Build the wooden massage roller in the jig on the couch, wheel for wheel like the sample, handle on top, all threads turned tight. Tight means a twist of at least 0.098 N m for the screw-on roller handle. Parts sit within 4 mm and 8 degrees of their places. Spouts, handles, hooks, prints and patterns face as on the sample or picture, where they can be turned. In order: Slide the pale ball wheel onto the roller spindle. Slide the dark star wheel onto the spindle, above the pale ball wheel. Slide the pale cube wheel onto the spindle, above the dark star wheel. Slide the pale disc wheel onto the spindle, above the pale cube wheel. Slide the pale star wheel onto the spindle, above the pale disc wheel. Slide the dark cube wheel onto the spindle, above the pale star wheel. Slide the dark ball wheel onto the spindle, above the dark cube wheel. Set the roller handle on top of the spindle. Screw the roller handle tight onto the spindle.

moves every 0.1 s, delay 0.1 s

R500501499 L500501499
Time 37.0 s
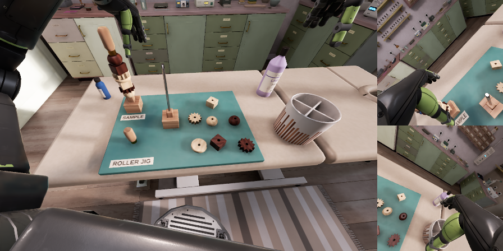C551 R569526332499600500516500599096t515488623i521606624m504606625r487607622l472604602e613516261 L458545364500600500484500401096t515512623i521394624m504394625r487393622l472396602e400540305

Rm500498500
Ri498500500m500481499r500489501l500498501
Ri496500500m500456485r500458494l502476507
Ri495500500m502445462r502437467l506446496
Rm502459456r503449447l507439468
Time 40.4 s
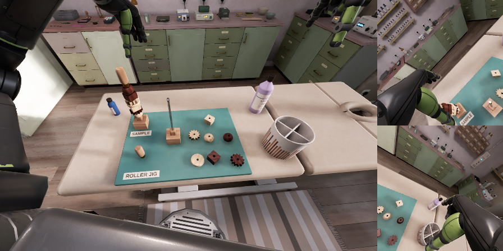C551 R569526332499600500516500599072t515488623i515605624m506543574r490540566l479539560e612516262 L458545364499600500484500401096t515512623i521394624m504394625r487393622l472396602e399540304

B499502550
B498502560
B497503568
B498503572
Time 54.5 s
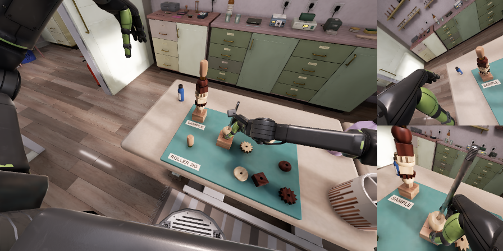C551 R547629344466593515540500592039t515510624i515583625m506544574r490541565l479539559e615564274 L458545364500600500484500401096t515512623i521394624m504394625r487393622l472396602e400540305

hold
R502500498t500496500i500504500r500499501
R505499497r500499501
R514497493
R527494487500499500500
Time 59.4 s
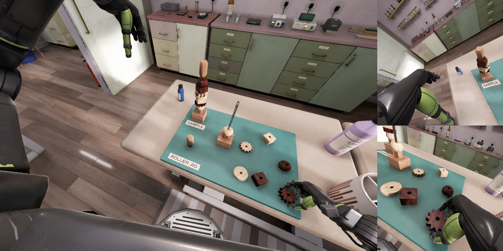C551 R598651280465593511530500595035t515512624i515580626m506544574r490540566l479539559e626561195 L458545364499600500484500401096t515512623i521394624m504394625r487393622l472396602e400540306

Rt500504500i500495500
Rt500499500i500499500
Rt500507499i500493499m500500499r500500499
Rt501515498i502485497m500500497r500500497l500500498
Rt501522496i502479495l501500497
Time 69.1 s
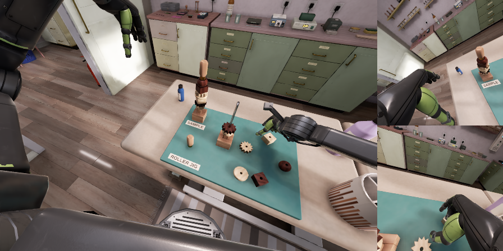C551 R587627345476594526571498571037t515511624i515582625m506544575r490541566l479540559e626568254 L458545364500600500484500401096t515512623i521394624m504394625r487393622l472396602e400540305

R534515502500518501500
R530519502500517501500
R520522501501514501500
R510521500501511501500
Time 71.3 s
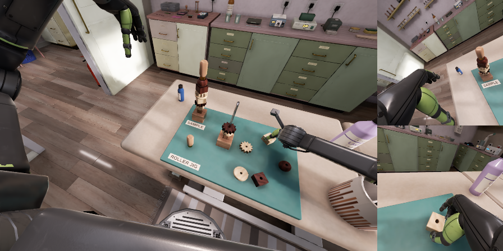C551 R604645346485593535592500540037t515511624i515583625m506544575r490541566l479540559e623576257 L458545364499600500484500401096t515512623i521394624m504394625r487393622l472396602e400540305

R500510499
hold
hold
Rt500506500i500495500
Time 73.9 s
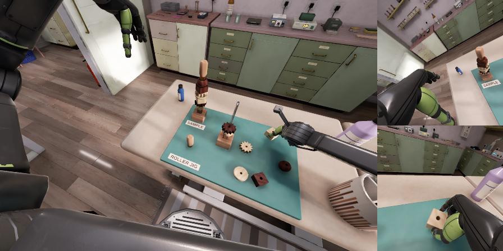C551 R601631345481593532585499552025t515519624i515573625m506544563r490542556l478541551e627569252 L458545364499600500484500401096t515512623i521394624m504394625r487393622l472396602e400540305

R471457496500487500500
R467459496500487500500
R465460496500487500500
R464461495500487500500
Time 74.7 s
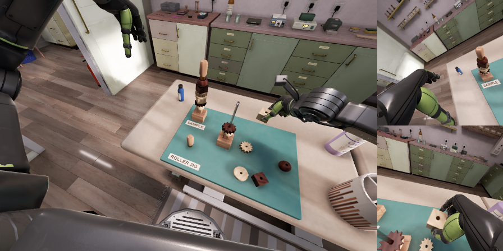C551 R573596342471593523559499580025t515519624i515573625m506545563r490542556l478542551e626557257 L458545364499600500484500401096t515512623i521394624m504394625r487393622l472396602e400540305

R466463496499487501500
R471468496499489501500
R478474496500492500500e493485512
R485483497501494500500e494486508
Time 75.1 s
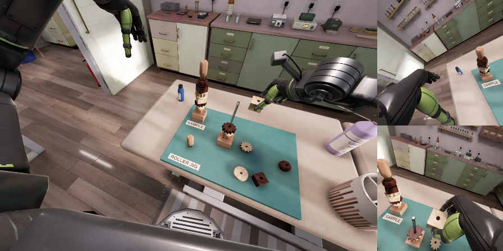C551 R560581340467593517545500589025t515519624i515573625m506545563r490542556l478542551e623552263 L458545364499600500484500401096t515512623i521394624m504394625r487393622l472396602e400540305

R490490498500496500500e496491506
R495495499
R498497499500499501500
hold
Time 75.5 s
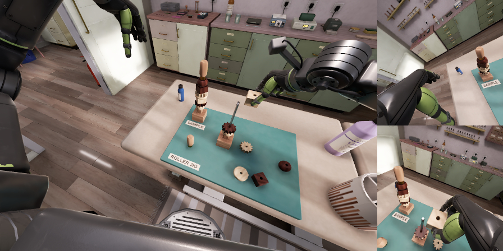C551 R556576340466593515540500592025t515519624i515573625m506545563r490542556l478542551e622550264 L458545364500600500484500401096t515512623i521394624m504394625r487393622l472396602e400540305

hold
hold
hold
R500501499
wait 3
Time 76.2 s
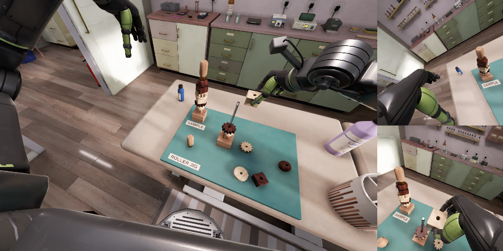C551 R556576340466593515540500592025t515519624i515573625m506545563r490542556l478542551e622550264 L458545364500600500484500401096t515512623i521394624m504394625r487393622l472396602e400540305

R497501500
R493501502
R484501505
R478501508
R480503507
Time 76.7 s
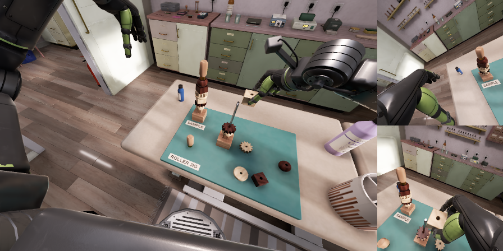C551 R551577342466593515540500592025t515519624i515573625m506545563r490542556l478542551e619549270 L458545364499600500484500401096t515512623i521394624m504394625r487393622l472396602e400540305

R487505505
R494507501
R499509499500500501500
R501511498
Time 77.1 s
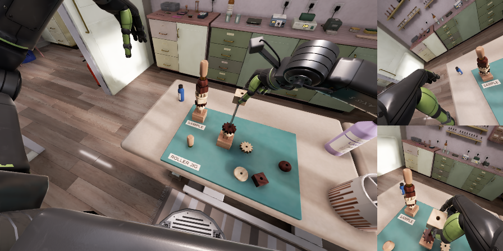C551 R546579344466593515540500592025t515519624i515573625m506545563r490542556l478542551e617550272 L458545364500600500484500401096t515512623i521394624m504394625r487393622l472396602e400540305

R501514499
R500523499
R500534499
R501542499
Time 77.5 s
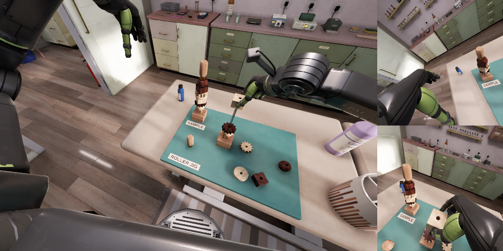C551 R546587344465593515540500592025t515519624i515573625m506545563r490542556l478542551e617555272 L458545364500600500484500401096t515512623i521394624m504394625r487393622l472396602e400540305

R501545499
R500546499
R500545499
R500537499
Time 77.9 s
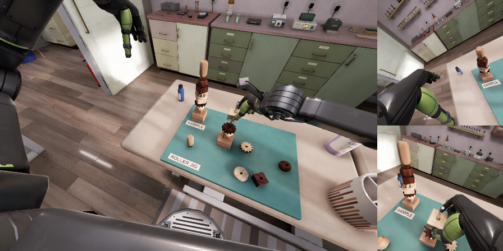C551 R547606344465593515540501592025t515519624i515573625m506545563r490542556l478542551e617564271 L458545364500600500484500401096t515512623i521394624m504394625r487393622l472396602e400540305

R500526499
R500516499
R500509499t501518496i502484497r500501500
Rt500506499i500494499
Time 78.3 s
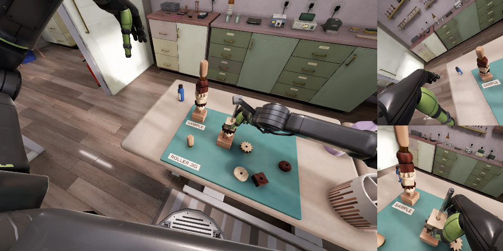C551 R547616344465593515540500592025t515519624i515573625m506545563r490542556l478542551e617568271 L458545364500600500484500401096t515512623i521394624m504394625r487393622l472396602e400540305

Rt500499500i500501500r500499500
Rt500497500i500503500r500499500
Rt500495500i500505500
Rt500494500i500506500m500499505r500499504l500498504
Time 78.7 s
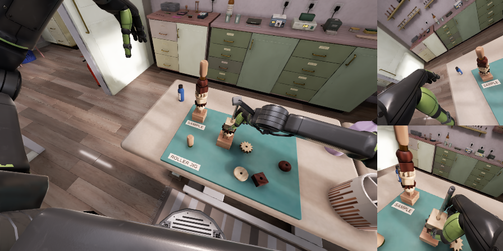C551 R547616344465593515540500592029t515517624i515576625m506545563r490542556l478542551e617568271 L458545364500600500484500401096t515512623i521394624m504394625r487393622l472396602e400540305

Rt500496500i500504500m500498507l500499503
Rt500499500m500498508r500499507l501498506
Rm500500506l501499504
Rm500501504r500500504l500500503
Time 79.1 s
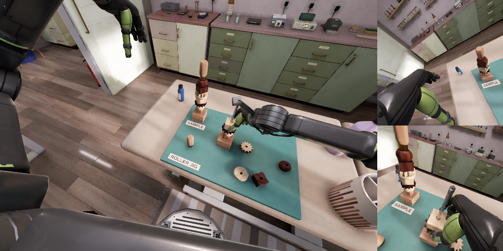C551 R547616344465593515540500592034t515512624i515581625m506542570r490540562l478540556e617568271 L458545364500600500484500401096t515512623i521394624m504394625r487393622l472396602e400540305

Rm500501503r500500502l500500502
Rr500500502l500500502
hold
Rt500494500i500506500
R503500498500499500500t500490500i500511500
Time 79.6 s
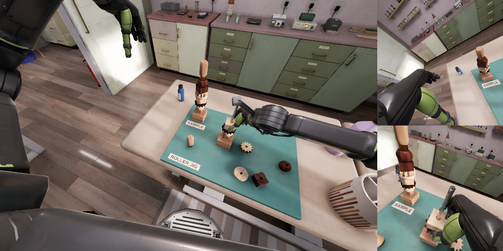C551 R547616344465593515540500592035t515513624i515581625m506543574r490540566l478539559e617568271 L458545364500600500484500401096t515512623i521394624m504394625r487393622l472396602e400540305

R508499496500497500500
R518496491500494500500
R527494486500491500500
R530498476500487500500t500499500
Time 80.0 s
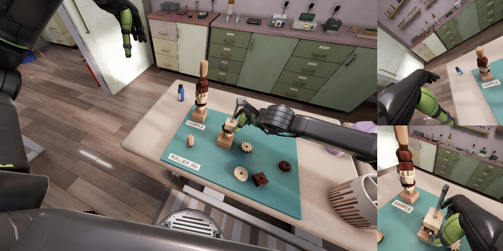C551 R552615341464593512534501594049t515503624i515591625m506543574r490540566l478539559e623566263 L458545364500600500484500401096t515512623i521394624m504394625r487393622l472396602e400540305

R525506466501485500500
R513516458501485500500e517493458
R502522456500484499500
R497525456500484499500
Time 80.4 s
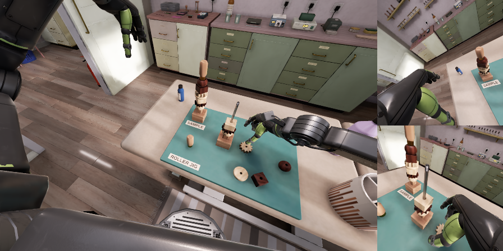C551 R560618327463593505513500599050t515502624i515591625m506543574r490540566l478539559e630564245 L458545364500600500484500401096t515512623i521394624m504394625r487393622l472396602e400540305

R496527456499485500500
R497527458500485500500
R497528462500485500500
R498528473500488500500
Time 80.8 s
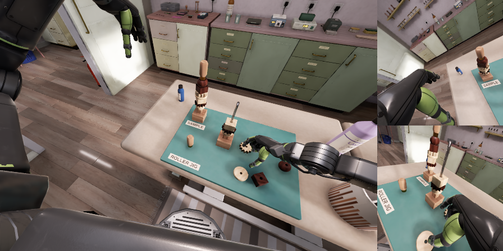C551 R559629308463593497490499600050t515502624i515591625m506543574r490540566l478539559e632564234 L458545364500600500484500401096t515512623i521394624m504394625r487393622l472396602e400540305

R499527486500491500500
R499521495500493500500
R499514498500496500500
R499508499500498500500
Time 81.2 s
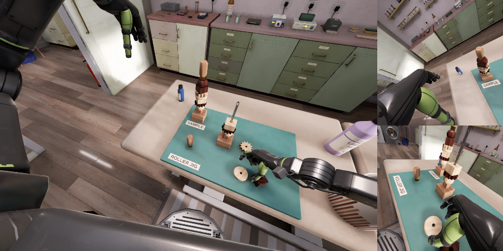C551 R558639303464593492477499597050t515502624i515591625m506543574r490540566l478539559e632566235 L458545364499600500484500401096t515512623i521394624m504394625r487393622l472396602e400540305

hold
R499502499
hold
hold
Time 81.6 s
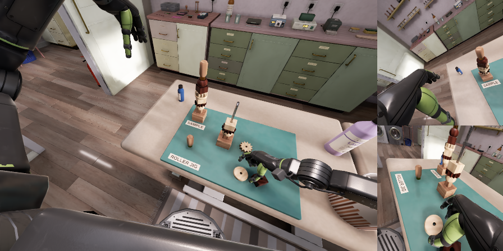C551 R558640303464593492476500597050t515502624i515591625m506543574r490540566l478539559e631566235 L458545364499600500484500401096t515512623i521394624m504394625r487393622l472396602e400540305

hold
R499503499
R499506499
R498515500
R497522501500499500500
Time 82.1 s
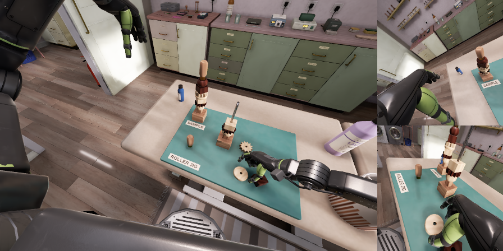C551 R558643303464593492476500597050t515502624i515591625m506543574r490540566l478539559e631568236 L458545364500600500484500401096t515512623i521394624m504394625r487393622l472396602e400540305

R498523500
R499520500500500500500
R499514499
R499508499
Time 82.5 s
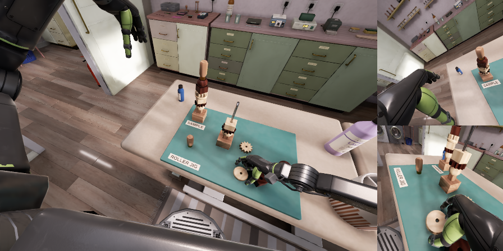C551 R557651303464593491476500597051t515502624i515591625m506543574r490540566l478539559e630572239 L458545364499600500484500401096t515512623i521394624m504394625r487393622l472396602e400540305

hold
hold
Rt499506500i500494500
hold
Ri500494500
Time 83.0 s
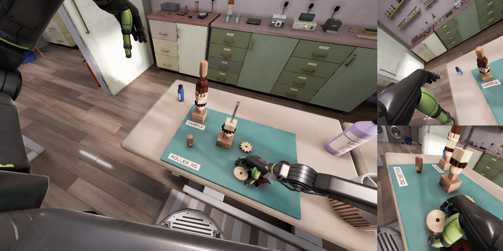C551 R558651303464593491475500597049t515502624i515588625m506543574r490540566l478539559e630572239 L458545364500600500484500401096t515512623i521394624m504394625r487393622l472396602e400540305

Rt500507500i500494500
Ri500493500
Rt500503500
Ri500494501
Ri500494501
Ri500494500
Ri500496500
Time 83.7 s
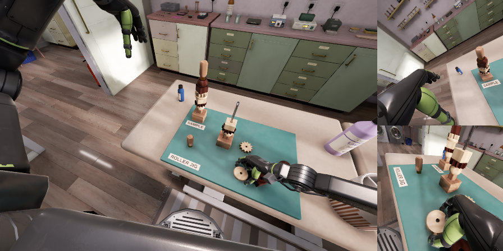C551 R558651304464593491476499597046t516503624i515584626m506543574r490540566l478539559e630572239 L458545364500600500484500401096t515512623i521394624m504394625r487393622l472396602e400540305

hold
Ri500495500
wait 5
Rt499508501
Rt500516501i501487499m500500497r500500498l501500498
Rt501525499i502479497r500500497
Rt501526498i502480496m500500497l501501497
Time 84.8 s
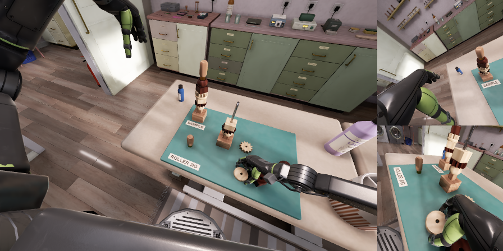C551 R558651303464593491476500597040t516505624i516577625m506544572r490540564l479539558e630572239 L458545364499600500484500401096t515512623i521394624m504394625r487393622l472396602e400540306

Rt501527497i502481496m500500497r500500497
Rm500500497r500500497l501500498
Rm500500497l500500498
Rt500526497m500500497r500500497l500500498
R500502499
R500499499500501500500m500500497r500501497l500501498
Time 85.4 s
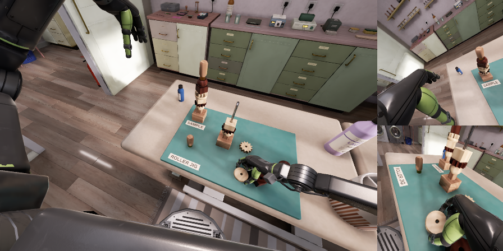C551 R558651303464593491476500597039t516506624i516577625m506544567r490540559l479540554e630572239 L458545364499600500484500401096t515512623i521394624m504394625r487393622l472396602e400540306

R499489500500502500500
R499475500501503500500
R500463503501505500500t503524498i501479496m500501498r500501498l500501498
R500455507500506500500e504480494
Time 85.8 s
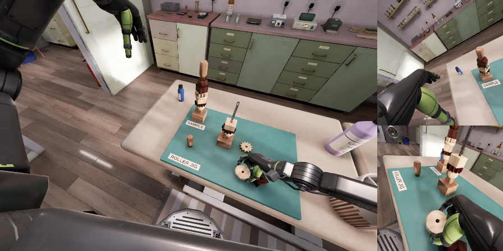C551 R558642304463593493481500598039t514508624i516578625m506544564r490541557l478541552e631568236 L458545364499600500484500401096t515512623i521394624m504394625r487393622l472396602e400540305

R500453514500507500500e502482500
R500455520500507500500r499502499e501487504
R500457525500507500500e499489511
R500458527500507500500e498488516
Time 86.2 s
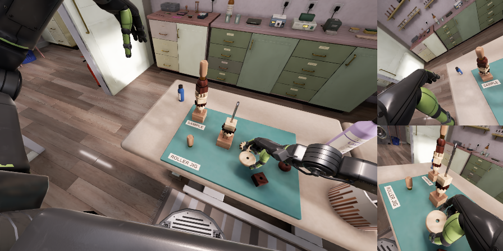C551 R558622312463593496491500600039t516508624i515578625m506545563r490543556l478542551e632562237 L458545364499600500484500401096t515512623i521394624m504394625r487393622l472396602e400540305

R500459529500507500500
R500460529500506500500
R500459529500507500500
R500459528500507500500
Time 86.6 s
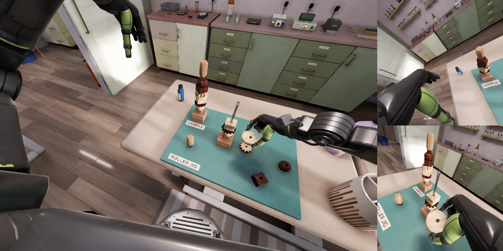C551 R558604325463593500501500600039t516508624i515578625m506545563r489543556l478542551e630558246 L458545364499600500484500401096t515512623i521394624m504394625r487393622l472396602e400540305

R500460528501507500500
R500460528501507500500
R500464525500506500500
R500471520500505500500
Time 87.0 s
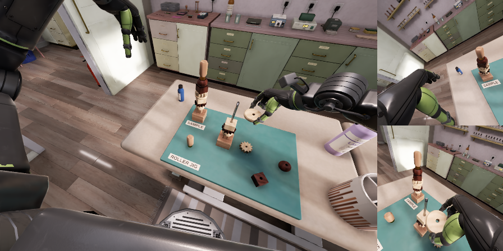C551 R559587337463593504511500599039t516508624i515578625m506545563r489543556l478542551e627553256 L458545364499600500484500401096t515512623i521394624m504394625r487393622l472396602e400540305

R500480514
R500487508501502500500
R500493504
R500497502500501500500
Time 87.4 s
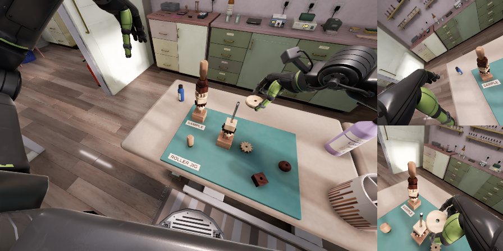C551 R559580342463593506514500599039t516508624i515578625m506545563r489543556l478542551e625551259 L458545364500600500484500401096t515512623i521394624m504394625r487393622l472396602e400540305

hold
hold
hold
R497500500t500523497
R491500501
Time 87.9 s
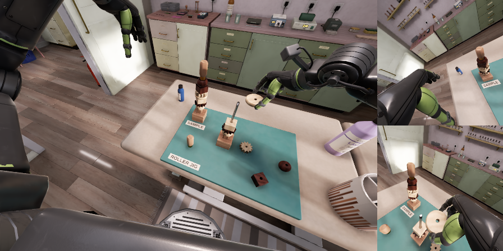C551 R558580342463593505515500599039t516508624i515578625m506545563r489543556l478542551e624551260 L458545364499600500484500401096t515512623i521394624m504394625r487393622l472396602e400540305

R480500503e491494516
R471500505e487492522
R473501505e487492520
R482504502e490496514
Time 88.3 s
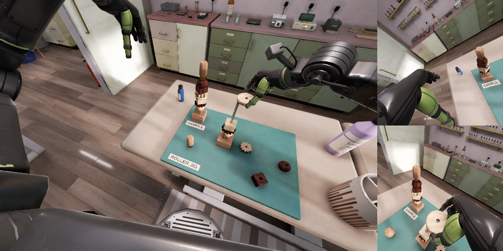C551 R549580344463593505515500599039t515508624i515578625m506545563r489543556l478542551e620549267 L458545364499600500484500401096t515512623i521394624m504394625r487393622l472396602e400540305

R491506500e495500507
R497508499e498501503
R500511499e500504501
R500514499
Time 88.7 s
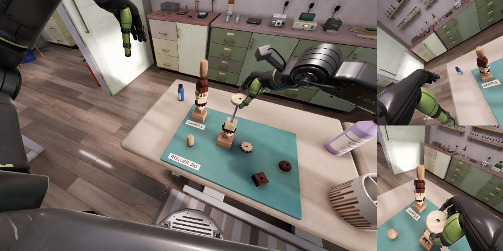C551 R546582345463593505515500599039t515508624i515578625m506545563r489543556l478542551e619549269 L458544364500600500484500401096t515512623i521394624m504394625r487393622l472396602e400540305

R500525499t502523498
R500536499
R500544499
R501546498
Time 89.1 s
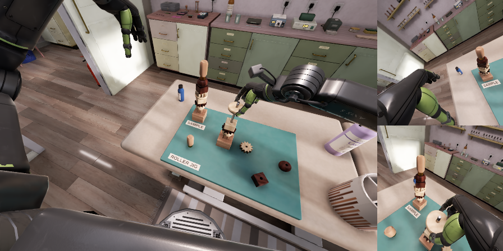C551 R546597345463593505515500599039t515508624i515578625m506545563r489543556l478542551e620556269 L458545364500600500484500401096t515512623i521394624m504394625r487393622l472396602e400540305

R501539498
R500529499
R500518499
R500510499t502518499i502484498
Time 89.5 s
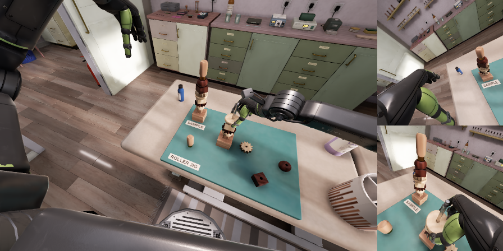C551 R546609345463593505515500599039t515508624i515578625m506545563r489543556l478542551e619562268 L458545364500600500484500401096t515512623i521394624m504394625r487393622l472396602e400540305

Rt501506500i501495500
Rt500499500i500501500
Rt499497500i499503500
Rt499495500i499504500
Rt500493500i500511500m500499505r500498504l500498504
